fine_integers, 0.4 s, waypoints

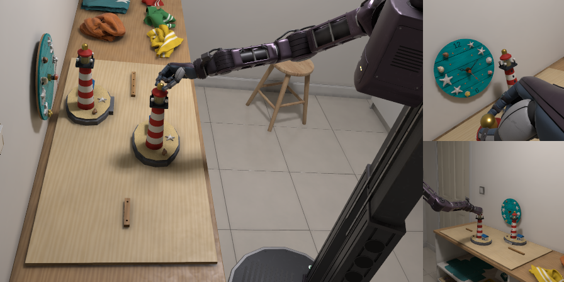R 644 -16 277, 39 75 -53, 89 -46 1, 8, tips 13 25 105, 13 54 106, 5 37 63, -9 34 55, -18 33 50. Base. Camera 334 1066 1032, 9 -76 -64, -95 -25 17
64412,-1555,27659,-20378,-12395,-11297,789,1270,2463,10472,1296,5368,10587,519,3656,6256,-867,3403,5508,-1769,3323,4996,0,0,0

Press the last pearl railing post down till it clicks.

64352,-1470,27644,-20882,-11835,-11561,0,1470,4363,9772,1596,3368,9787,525,3671,5740,-863,3399,5166,-1687,3326,4722,6,-1,0
